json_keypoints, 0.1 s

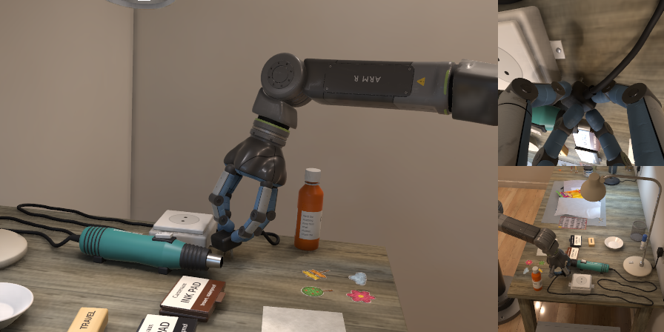R 612 -372 797, 28 21 -94, -61 79 0, 31, tips 0 -26 146, 22 5 144, -3 22 145, -7 0 136. Camera 494 491 1116, 11 -97 -24, -99 -13 6
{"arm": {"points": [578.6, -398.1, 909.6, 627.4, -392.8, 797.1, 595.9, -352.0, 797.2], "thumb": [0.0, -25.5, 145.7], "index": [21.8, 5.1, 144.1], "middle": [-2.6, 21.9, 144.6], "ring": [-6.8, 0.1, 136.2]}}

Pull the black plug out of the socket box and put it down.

{"arm": {"points": [578.5, -398.3, 909.9, 631.5, -398.5, 797.4, 591.6, -346.7, 797.5], "thumb": [0.0, -34.5, 146.7], "index": [33.8, 2.1, 146.1], "middle": [0.3, 33.9, 146.6], "ring": [-34.7, 0.1, 146.2]}}
